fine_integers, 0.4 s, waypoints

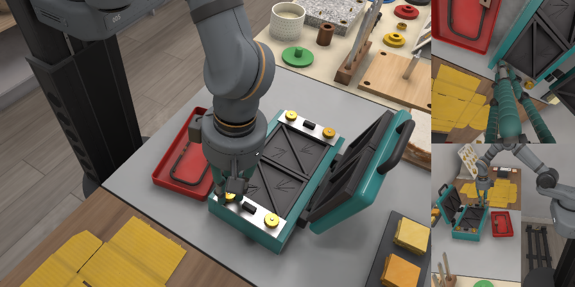R 585 -201 88, 0 0 -100, 25 97 0, 25. Base. Camera 748 -508 647, -35 54 -77, 84 55 1
58493,-20143,8795,-4005,-31158,-7,2502,0,0,0

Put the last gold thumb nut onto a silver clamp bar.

58547,-20227,8595,-3995,-31163,-11,4002,0,-3,0
